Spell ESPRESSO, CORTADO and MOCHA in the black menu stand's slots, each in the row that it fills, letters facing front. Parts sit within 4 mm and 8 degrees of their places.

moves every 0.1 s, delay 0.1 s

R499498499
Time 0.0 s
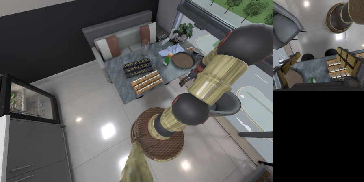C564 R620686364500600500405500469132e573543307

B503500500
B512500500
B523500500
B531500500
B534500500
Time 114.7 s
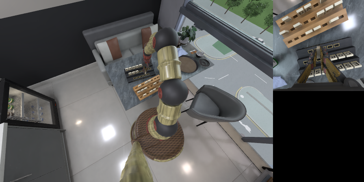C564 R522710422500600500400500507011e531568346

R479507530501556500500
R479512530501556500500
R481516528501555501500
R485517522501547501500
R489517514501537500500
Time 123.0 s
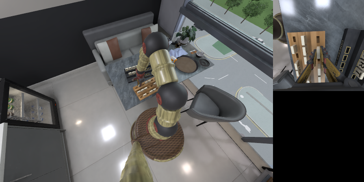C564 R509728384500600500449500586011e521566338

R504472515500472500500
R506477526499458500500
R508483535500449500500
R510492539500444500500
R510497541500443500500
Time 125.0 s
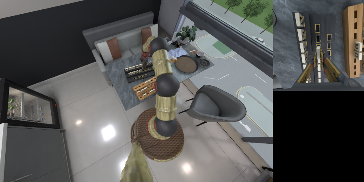C564 R522723442500600500534501406011e531588360

hold
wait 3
R499498498
hold
hold
hold
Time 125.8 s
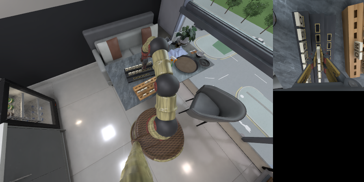C564 R522723442500600500534501406011e530588360

R501504500
R501510500
R501513499
R500511499
R500508499
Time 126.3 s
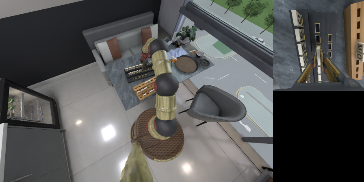C564 R522728442500600500534500406011e530591362

R500507499
R500506499
R500505499
hold
hold
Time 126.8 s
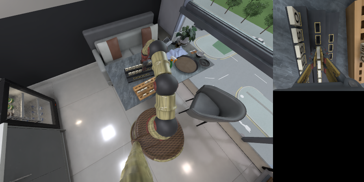C564 R522732442500600501534501406011e530594363

R500499499500500500508
hold
hold
hold
hold
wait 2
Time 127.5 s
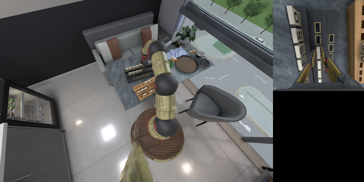C564 R522732442500600500534500406019e530594363

hold
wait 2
R500496499
R500492499
R500483498
R501475497
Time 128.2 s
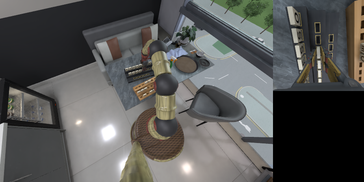C564 R522730442500600500534500406019e530592362

R505470490
R509471480500499500500
R515477466500497500500
R519485455499496500500
R523493449499496500500
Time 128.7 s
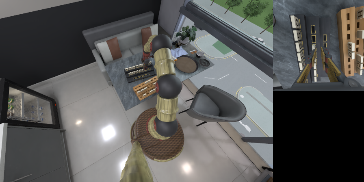C564 R526718432500600501536501407019e534576353

R524497448499497500500
R524499447499496499500
R524499447499496499500
R524501447499496500500
R524504447499497500500
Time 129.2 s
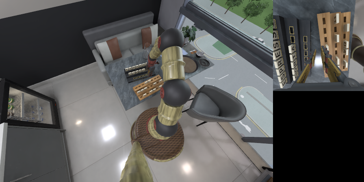C564 R539717406500600501543501409019e540564341

R524509447499496500500
R523514448499496499500
R521518452500497499500
R517519460500497500500
R511516473
